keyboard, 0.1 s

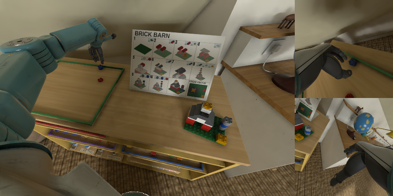R 455 258 -19, 0 100 0, 53 0 85, 96, tips 15 -12 123, 21 106 124, 4 106 125. L -301 376 635, 1 100 -1, 80 -1 -60, 38, tips 15 -20 124, 24 -73 125, 6 -73 125. Base. Head 32 49. Camera 457, 0 76 66, 100 0 0

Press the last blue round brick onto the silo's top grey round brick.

L> a4 f5 w5 x1
